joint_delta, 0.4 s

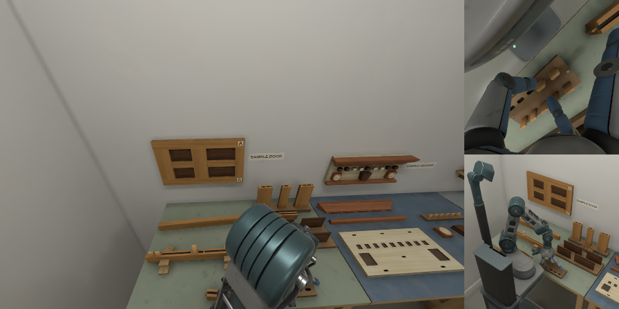R joints -76 128 9 139 0 33 -53, 258 -43 70, 0 1 -100, 100 1 0, 30, tips 0 -24 158, 124 0 138, 0 25 157, -124 0 138. Torso joints 589. Base. Camera 30 158 784, 85 -5 -52, -5 -100 0

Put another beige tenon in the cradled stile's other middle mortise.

R500498506502503489502498t500503500i500500500m500497500r501500501 B500500500
